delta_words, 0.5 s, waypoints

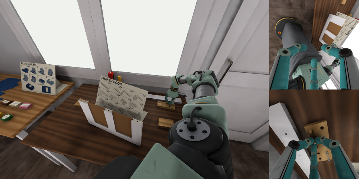R 313 646 632, 0 100 0, -86 0 -52, 3, tips 0 -8 146, 9 5 146, -9 5 146. L -445 214 -40, 38 82 43, -40 -27 87, 46, tips 0 31 146, 27 -15 146, -27 -16 146. Base. Head -48 38. Camera 685, 0 62 79, 100 0 0

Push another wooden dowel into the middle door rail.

R left 1 up 189 near 1 cw 1 close 3t500505498i493496495m507496495 L right 0 close 1t500501500i500500500m500500500 B500500500 E501500
